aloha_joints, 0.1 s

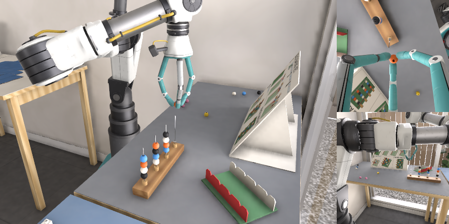R joints 101 98 -70 122 -78 110 99, 325 -415 967, 0 1 -100, -29 96 1, 13, tips 0 -11 199, 12 7 199, -11 7 199. Torso joints 237. Base. Camera 420 -1143 1283, -15 89 -43, 99 16 0
[1.769, 1.709, -1.215, 2.128, -1.355, 1.913, 1.736, 0.07, 0.000, -0.011, 0.199, 0.012, 0.007, 0.199, -0.011, 0.007, 0.199, 0.237, 0.000, 0.000, 0.000]

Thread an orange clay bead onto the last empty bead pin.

[1.791, 1.734, -1.228, 2.099, -1.371, 1.933, 1.708, 0.00, 0.000, -0.002, 0.196, -0.003, -0.001, 0.193, 0.001, 0.001, 0.194, 0.237, 0.000, 0.000, 0.000]
